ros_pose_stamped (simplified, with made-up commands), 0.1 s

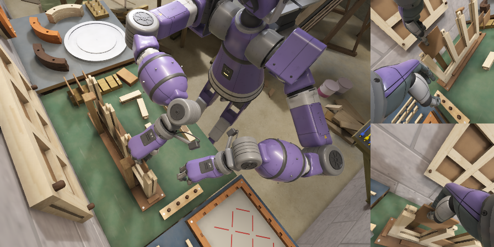R 558 69 306, 9 -4 -100, 95 -30 10, 0, tips 15 38 124, 16 53 126, 7 45 62, -10 44 56. L 454 203 253, 0 0 -100, -82 57 0, 45, tips 15 -17 125, 24 -77 126, 6 -77 125, -10 -40 66. Base. Camera 689 253 927, -45 -26 -85, -70 70 15
right_pose: {position: {x: 0.5578, y: 0.0690, z: 0.3061}, orientation: {x: 0.807, y: 0.588, z: 0.024, w: 0.042}}
right_gripper: {position: 0.0000}
right_thumb: {thumb_x: 0.0153, thumb_y: 0.0380, thumb_z: 0.1242}
right_index: {index_x: 0.0164, index_y: 0.0526, index_z: 0.1258}
right_middle: {middle_x: 0.0067, middle_y: 0.0448, middle_z: 0.0622}
right_ring: {ring_x: -0.0101, ring_y: 0.0436, ring_z: 0.0557}
left_pose: {position: {x: 0.4536, y: 0.2033, z: 0.2526}, orientation: {x: -0.466, y: 0.885, z: 0.000, w: 0.002}}
left_gripper: {position: 0.0450}
left_thumb: {thumb_x: 0.0148, thumb_y: -0.0168, thumb_z: 0.1245}
left_index: {index_x: 0.0236, index_y: -0.0768, index_z: 0.1258}
left_middle: {middle_x: 0.0061, middle_y: -0.0767, middle_z: 0.1252}
left_ring: {ring_x: -0.0098, ring_y: -0.0399, ring_z: 0.0661}
base: {forward: 0.0000, left: 0.0000, turn_left: 0.000}

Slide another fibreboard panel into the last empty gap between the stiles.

right_pose: {position: {x: 0.5584, y: 0.0689, z: 0.2961}, orientation: {x: 0.798, y: 0.598, z: 0.038, w: 0.056}}
right_thumb: {thumb_x: 0.0173, thumb_y: 0.0580, thumb_z: 0.1162}
right_index: {index_x: 0.0204, index_y: 0.0326, index_z: 0.1168}
right_middle: {middle_x: 0.0066, middle_y: 0.0444, middle_z: 0.0629}
right_ring: {ring_x: -0.0101, ring_y: 0.0437, ring_z: 0.0557}
left_pose: {position: {x: 0.4536, y: 0.2033, z: 0.2529}, orientation: {x: -0.466, y: 0.885, z: 0.000, w: 0.002}}
left_gripper: {position: 0.0449}
left_thumb: {thumb_x: 0.0148, thumb_y: -0.0169, thumb_z: 0.1245}
left_index: {index_x: 0.0236, index_y: -0.0769, index_z: 0.1257}
left_middle: {middle_x: 0.0061, middle_y: -0.0769, middle_z: 0.1252}
left_ring: {ring_x: -0.0098, ring_y: -0.0399, ring_z: 0.0662}
